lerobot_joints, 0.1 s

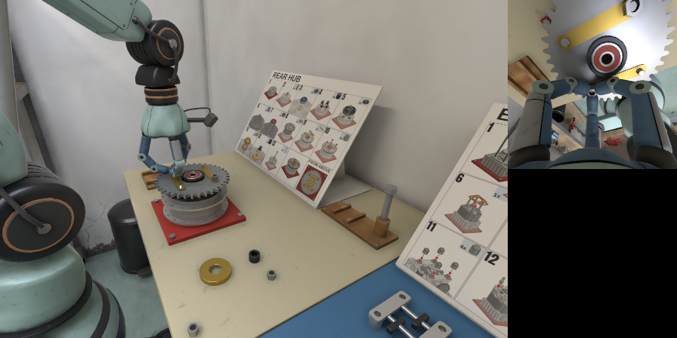R joints -21 -28 138 -5 59 170, 198 68 92, -1 0 -100, -84 -54 1, 9, tips 0 -13 132, 11 6 133, -10 6 132. Torso joints 126. Base. Camera 66 -462 345, 49 76 -42, 84 -54 1
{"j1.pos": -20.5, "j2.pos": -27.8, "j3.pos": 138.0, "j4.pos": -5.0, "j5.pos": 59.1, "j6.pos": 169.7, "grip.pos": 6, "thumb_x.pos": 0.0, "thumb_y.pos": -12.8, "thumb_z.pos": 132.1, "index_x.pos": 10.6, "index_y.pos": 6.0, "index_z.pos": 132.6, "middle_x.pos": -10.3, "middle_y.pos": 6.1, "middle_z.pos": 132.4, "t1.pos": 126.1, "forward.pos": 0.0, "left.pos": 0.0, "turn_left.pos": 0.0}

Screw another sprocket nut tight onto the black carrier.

{"j1.pos": -20.6, "j2.pos": -27.9, "j3.pos": 137.9, "j4.pos": -5.0, "j5.pos": 59.3, "j6.pos": 168.7, "grip.pos": 0, "thumb_x.pos": 0.0, "thumb_y.pos": -9.0, "thumb_z.pos": 129.6, "index_x.pos": 4.5, "index_y.pos": 2.5, "index_z.pos": 128.6, "middle_x.pos": -4.2, "middle_y.pos": 2.4, "middle_z.pos": 127.6, "t1.pos": 126.2, "forward.pos": 0.0, "left.pos": 0.0, "turn_left.pos": 0.0}
